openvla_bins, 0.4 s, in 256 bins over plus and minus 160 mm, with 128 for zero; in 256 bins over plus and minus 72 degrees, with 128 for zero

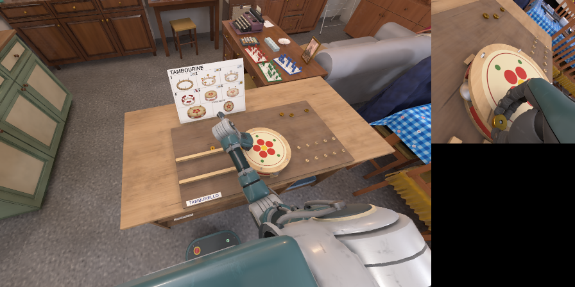R 126 17 800, -1 53 85, 96 -24 16, 17, tips 15 30 124, 24 61 125, 6 63 125, -10 43 56, -22 42 51. Base. Camera 762, 0 -54 -84

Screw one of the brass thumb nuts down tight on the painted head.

128 129 129 128 172 196 6 129 131 127 128 127 128 128 126 128 128 128 128 128 128 128 128 128 128
